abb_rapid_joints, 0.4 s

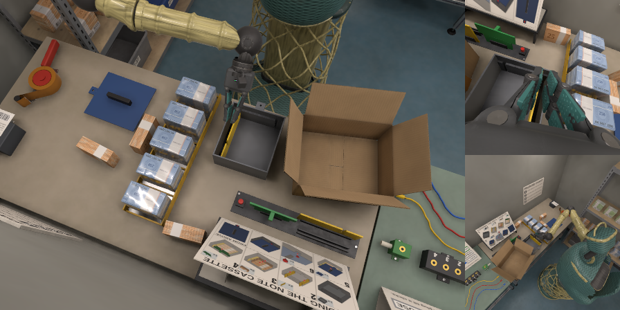R joints 85 41 78 139 29 89 100, 607 -46 220, 73 5 -68, 6 -100 -1, 12. Torso joints 794. Base. Camera 1053 153 1207, -31 -14 -94, -37 93 -2
MoveAbsJ [84.8,40.6,77.8,139.2,28.6,89.3,100.0], vmax, fine, tool0;
g_MoveTo 12.0;
Set_torso [793.8];
Set_base [0.0,0.0,0.0];

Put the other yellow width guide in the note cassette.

MoveAbsJ [92.8,36.9,83.9,136.7,43.3,86.8,91.2], vmax, fine, tool0;
Set_base [0.1,0.0,0.0];
